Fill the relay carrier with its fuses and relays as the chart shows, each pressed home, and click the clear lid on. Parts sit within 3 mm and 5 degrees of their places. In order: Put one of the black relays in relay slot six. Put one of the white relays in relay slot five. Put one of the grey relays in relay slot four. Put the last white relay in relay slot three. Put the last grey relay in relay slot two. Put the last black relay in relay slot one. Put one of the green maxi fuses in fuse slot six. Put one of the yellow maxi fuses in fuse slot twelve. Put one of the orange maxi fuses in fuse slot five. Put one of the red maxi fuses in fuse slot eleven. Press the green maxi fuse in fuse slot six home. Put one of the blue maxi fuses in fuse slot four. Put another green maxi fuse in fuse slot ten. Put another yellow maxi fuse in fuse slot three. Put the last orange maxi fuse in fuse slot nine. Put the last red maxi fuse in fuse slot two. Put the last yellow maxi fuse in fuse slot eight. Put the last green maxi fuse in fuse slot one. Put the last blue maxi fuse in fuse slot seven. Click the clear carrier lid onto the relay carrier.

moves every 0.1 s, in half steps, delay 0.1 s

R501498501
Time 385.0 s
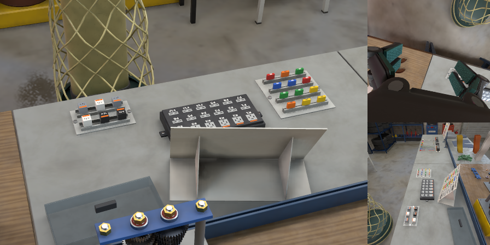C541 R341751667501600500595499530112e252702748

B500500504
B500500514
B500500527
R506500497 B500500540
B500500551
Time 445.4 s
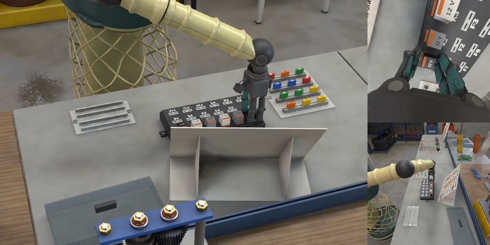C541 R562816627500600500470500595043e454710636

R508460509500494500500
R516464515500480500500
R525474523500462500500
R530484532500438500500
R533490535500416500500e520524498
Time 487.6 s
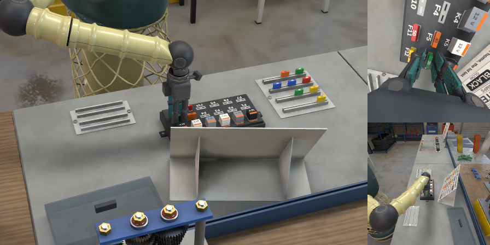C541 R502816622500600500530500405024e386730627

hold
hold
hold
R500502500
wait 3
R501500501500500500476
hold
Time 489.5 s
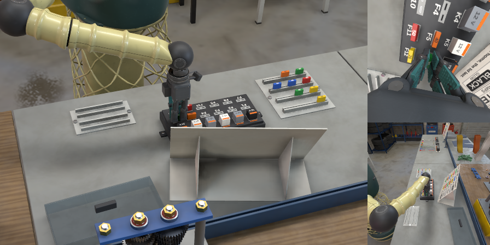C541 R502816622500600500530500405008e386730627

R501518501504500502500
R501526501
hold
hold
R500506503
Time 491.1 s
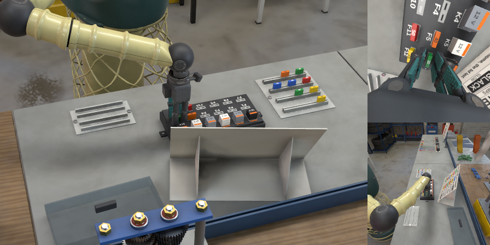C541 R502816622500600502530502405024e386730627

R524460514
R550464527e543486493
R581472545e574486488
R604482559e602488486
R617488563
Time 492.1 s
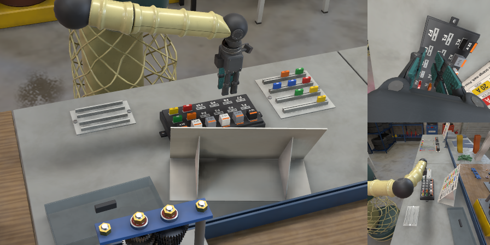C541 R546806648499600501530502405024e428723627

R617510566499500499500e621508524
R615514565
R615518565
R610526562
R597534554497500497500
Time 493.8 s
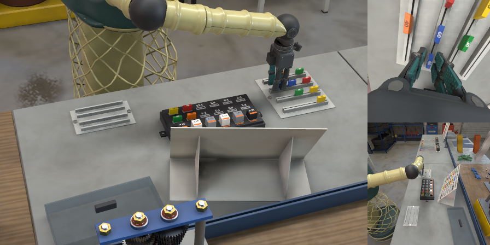C541 R590823674500600500530500405024e479734642

hold
hold
hold
hold
R500492500
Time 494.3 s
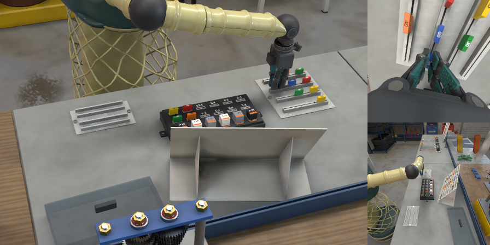C541 R590823674500600500530500405008e479734642

R500478497
R499458496
R496438496e489476497
R478430485
R446436463
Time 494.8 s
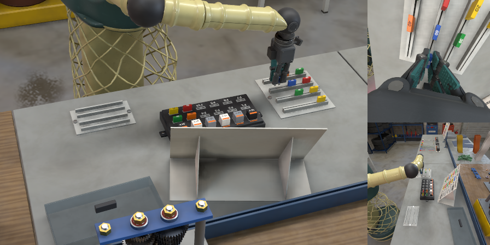C541 R590815673500600500530500405008e477731642

R418450448
R400462434
R392476431
R391484430
R388490430
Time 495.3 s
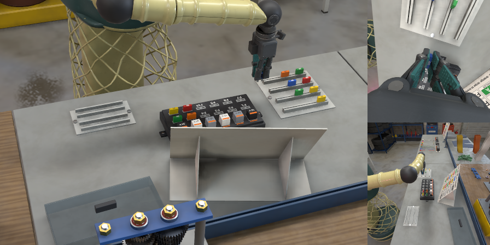C541 R566802657501600500530499405008e447721631

R386496428e382504476
R389504428
R389510428
R399514436
R413520445
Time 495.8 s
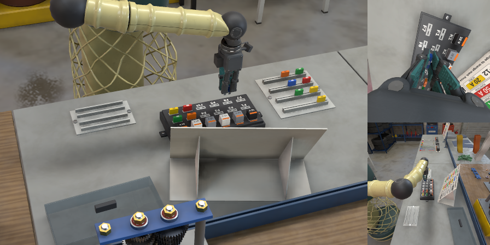C541 R537802637501600500530500405008e416723626

R436530461
R463542478e468524498
R485540490e489524497
R497532497e500518497
R500518500
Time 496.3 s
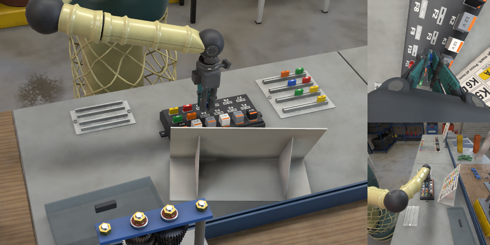C541 R525811629500600500530500405008e408728625

R500508503
hold
R500500500
hold
hold
hold
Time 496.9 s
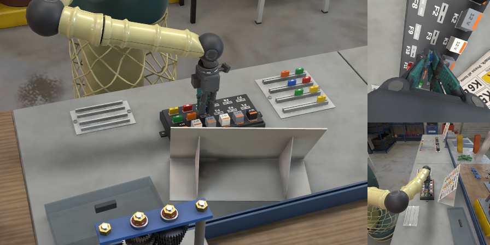C541 R524813629500600500530500405008e408728625

R501502501
R501506501
R499510501
R499512501
R500516500
R501522501
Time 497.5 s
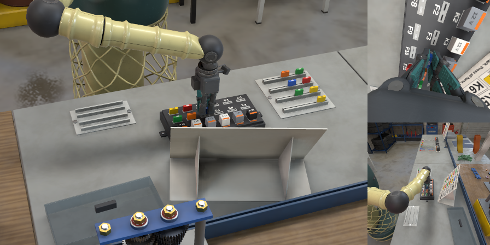C541 R524815629501600500530500405008e408729625

R501526501
R499526501
R499526501
R500516503
R500508503
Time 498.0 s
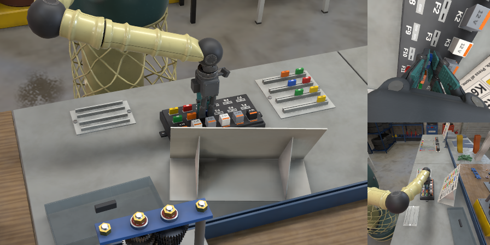C541 R524818629501600500530499405008e409730625

R501498501
R500496503
hold
hold
R500496503500500500516
hold
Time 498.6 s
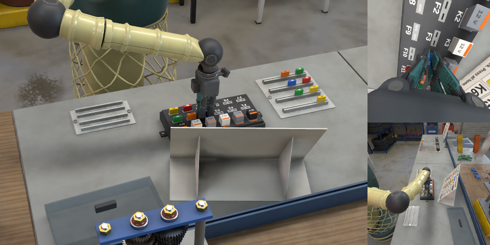C541 R524818629501600500530500405008e408730625

hold
hold
R501494499
R501480499
R506466503
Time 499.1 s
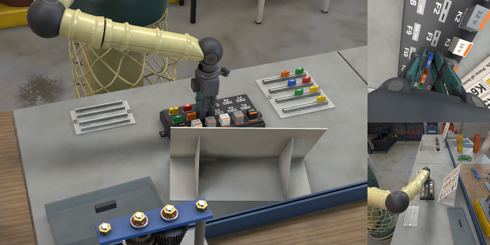C541 R524817629500600500530500405024e408730625

R515460508
R540464517e535490500
R571472529
R595482537
R609486543
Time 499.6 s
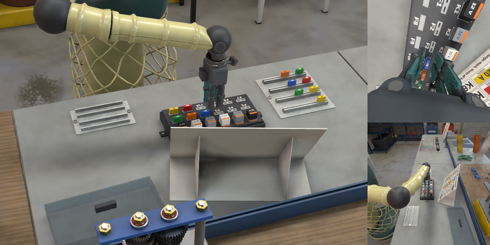C541 R533808633501600500530500405024e416726625

R616490548
R616496548500500500500
R617500546e617510522
R616502545e612516526
R614506546
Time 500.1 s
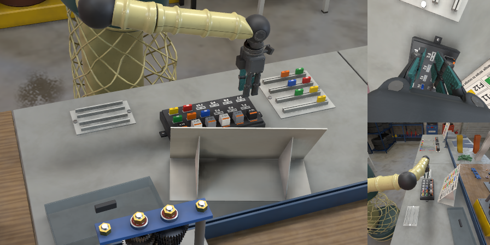C541 R563806645499600500530500405024e447725630

R616510548
R616516548
R613522545
R603528540
R588536535
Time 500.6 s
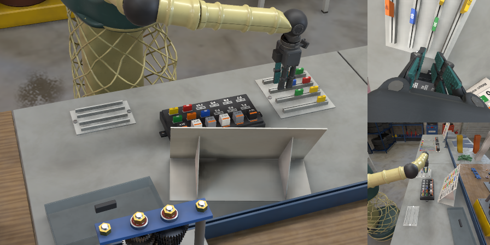C541 R597810660499600500530501405024e483732645

R561544525
R532552514
R511546503
R500534497
R499520499
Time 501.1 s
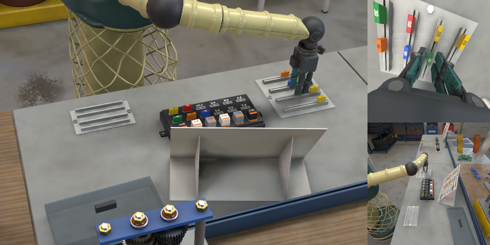C541 R608821665499600500530500405024e492738651

hold
hold
hold
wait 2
R499500499
hold
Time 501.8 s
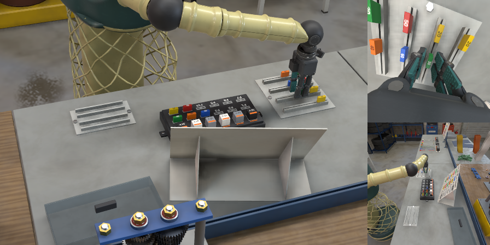C541 R608823665500600500530500405024e492740651

hold
hold
R500500500500500500476
hold
hold
hold
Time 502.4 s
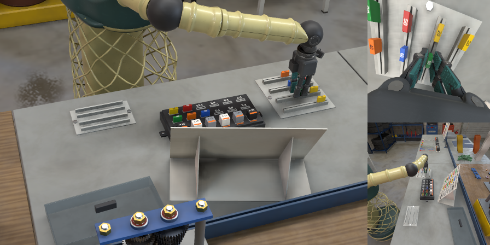C541 R608824664500600500530500405008e492740651

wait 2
R500492500
R500478500
R499458499
R496440498
R476434492
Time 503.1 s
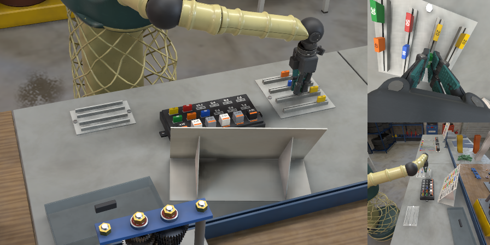C541 R608817664500600500530499405008e491735650

R444438484
R412450476
R391462471e394472446
R379474468
R375482466
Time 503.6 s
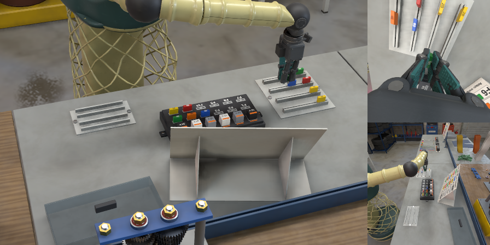C541 R591804659501600499530499405008e474727641

R377488468
R374494468
R375496466
R375500466
R377506468e379504482
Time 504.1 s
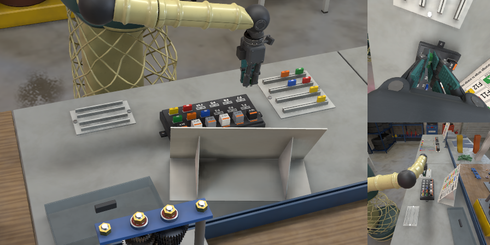C541 R558801649501600499530499405008e441722629

R377512468e379508487
R386518469e390512494
R402522474e402512498
R427530483e431518499
R458538490
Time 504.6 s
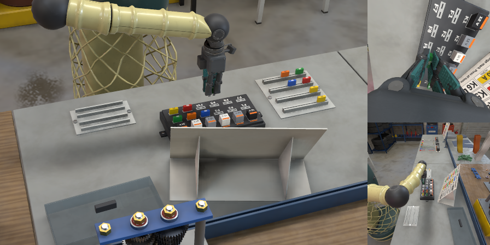C541 R527805641501600500530500405008e410723626

R482542495
R496532498
R500518500
R500508503
hold
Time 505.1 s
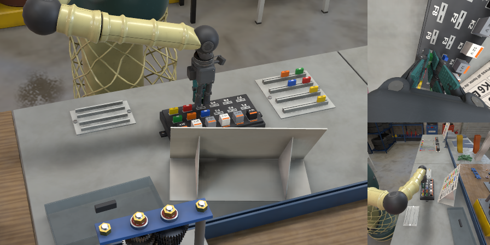C541 R521813639500600500530500405008e406728625

hold
R500498500
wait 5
R501500501
hold
R501500501
hold
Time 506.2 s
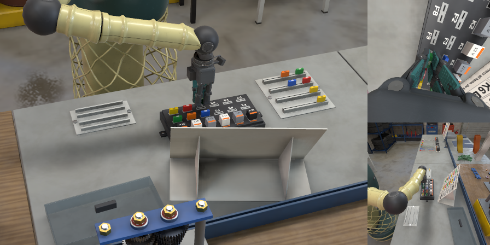C541 R521813639500600500530500405008e406728625

hold
R500504500
R499508501
R499510501
R500510500
R500516500
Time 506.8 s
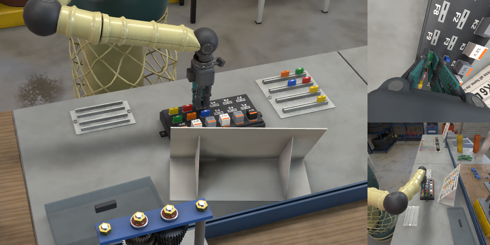C541 R521815639500600500530500405008e406728625

R500522500
R501528501
R501526501
R501524501
R501516501
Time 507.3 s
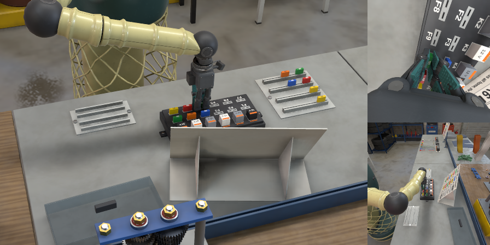C541 R521818639500600500530500405008e406730625

R501508501
R501498501
R501496501
hold
R501496501
hold
R501496501500500500516
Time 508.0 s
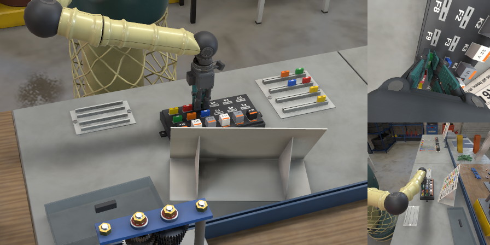C541 R521818639500600500530500405008e406729625

hold
hold
hold
R500498500
R500486500
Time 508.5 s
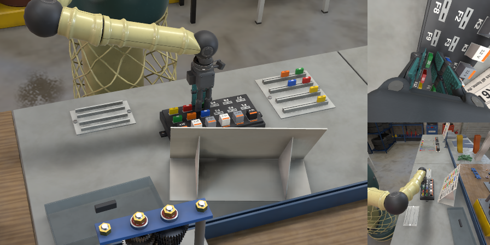C541 R521817639500600500530500405024e406729625

R503474500
R513464502
R530462505e523488501
R561468509e557492499
R592476513e588492500
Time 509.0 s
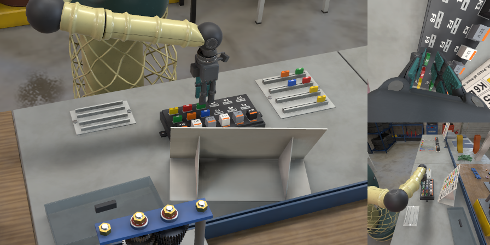C541 R528809640500600500530500405024e412726625

R614484517e610494504
R623490517
R627492518
R625496517
R625500517
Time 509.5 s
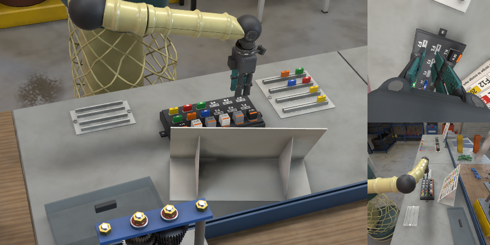C541 R560806645499600500530501405024e444725629

R627502518
R627506518e616524536
R624508518
R623510517
R624514515
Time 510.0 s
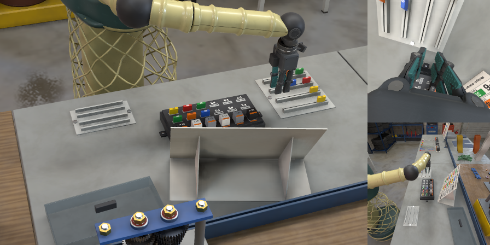C541 R591807650499600500530501405024e470729638

R623520517
R618524515
R604532515
R585538511
R552546506
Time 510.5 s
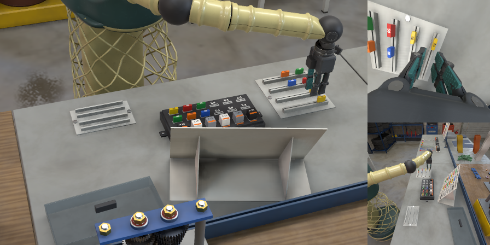C541 R621813655499600501530501405024e501739658

R523548501
R506542497
R500528497
R500514500
R500504500500500500500
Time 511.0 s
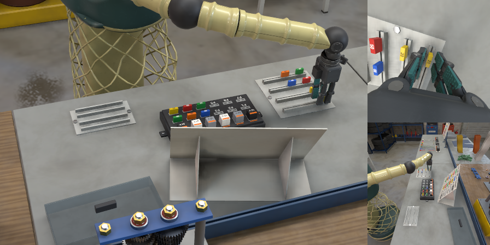C541 R626823655500600500530500405024e508747665

hold
hold
R499498501500500500476
hold
hold
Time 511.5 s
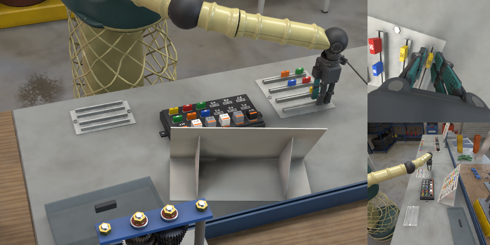C541 R626823655500600500530500405014e509747665

hold
R500498500
R501486499
R501468499
R497448500
R487436498
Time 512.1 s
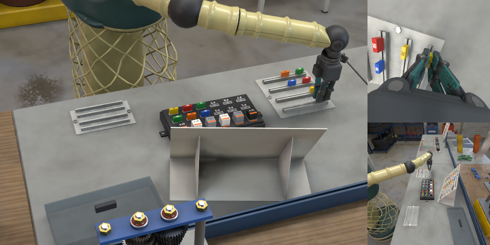C541 R627820655500600500530500405008e508745665

R457436489
R421444480
R395456472501500499500
R379468471
R375478472
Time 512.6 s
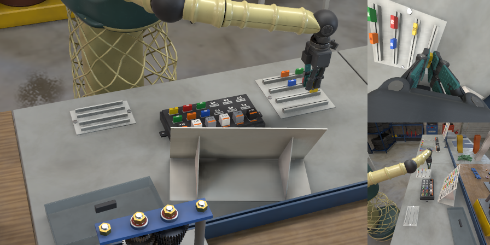C541 R608804650501600499530498405008e485731647

R372484472
R371490470
R371494470
R371498470
R371504470
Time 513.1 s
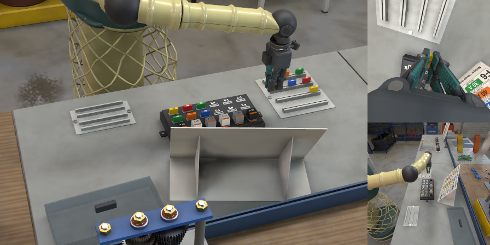C541 R574801642501600499530499405008e452724632

R372508472e378500472
R376512473e380508478
R389520475
R409526479
R441536487
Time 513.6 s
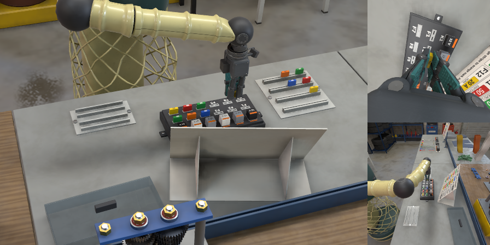C541 R544804635501600500530500405008e426725626

R469542493
R489536497
R496526498
R499514501
hold
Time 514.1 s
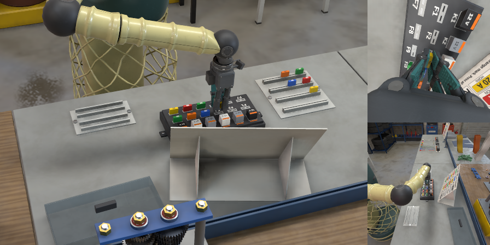C541 R536813632500600500530500405008e419729625

hold
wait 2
R499500499
R497502500
R497504500
R500506500
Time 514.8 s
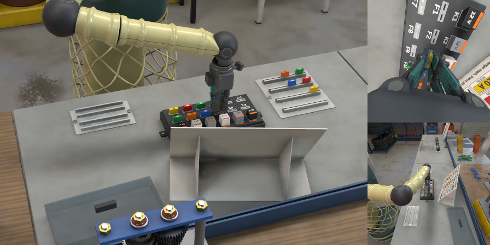C541 R535814632500600500530500405008e419729625

R500508500
R501510501
R501516501
R500522500
R500526500
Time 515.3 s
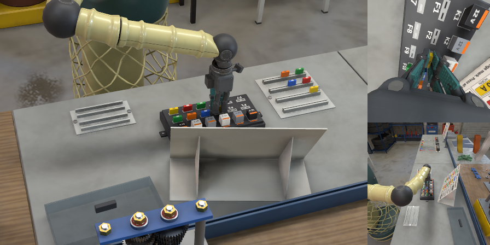C541 R535816632500600500530500405008e419730625

R500526500
R500524500
hold
R500508500
R500498500
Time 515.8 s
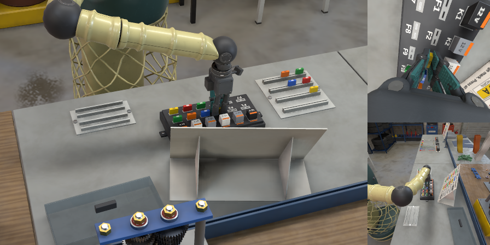C541 R535818632500600500530500405008e420731625

hold
R499496501
hold
hold
R500496500500500500516
hold
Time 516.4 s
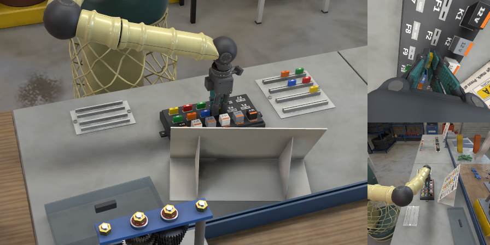C541 R535818632500600500530500405008e420731625

hold
R501500501
R501492501e500502500
R500478500e497498500
R505464506
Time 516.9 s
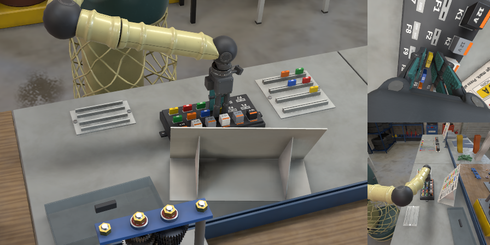C541 R535817632500600500530500405024e419731625

R518458516
R541462535
R569470559
R589480578
R600486587e606494516
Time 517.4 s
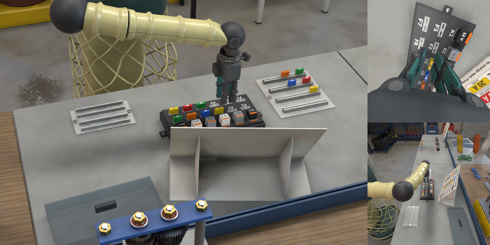C541 R543808640500600500530500405024e427726626

R602494588e610500521
R599500588e612502526
R602502588e609500532
R600506590e608508536
R600512590
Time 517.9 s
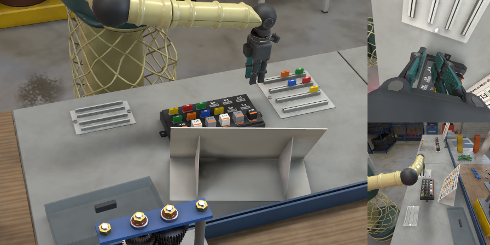C541 R570806664500600500530500405024e457725633

R599518588
R593526582
R582536573
R562546554
R534554531
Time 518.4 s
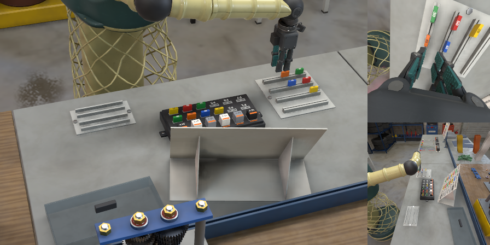C541 R597813689499600500530500405024e489731649

R514550512
R503538503
R499522499
R499508499
hold
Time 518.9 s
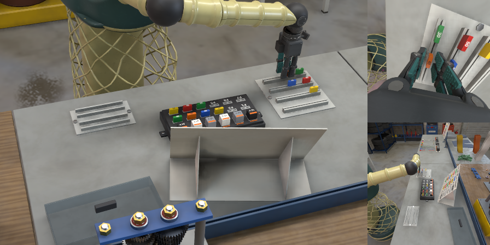C541 R600823691500600500530500405024e492736651

hold
R500500500
R500500500500500500476
hold
hold
hold
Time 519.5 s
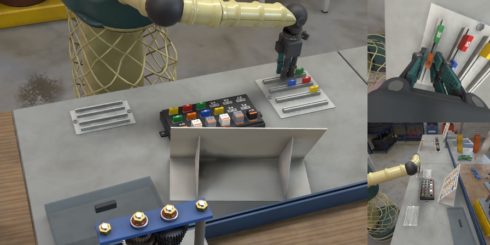C541 R600823691500600500530500405010e492736651

R500498500
R500486500
R500468497
R496446496
R488432490
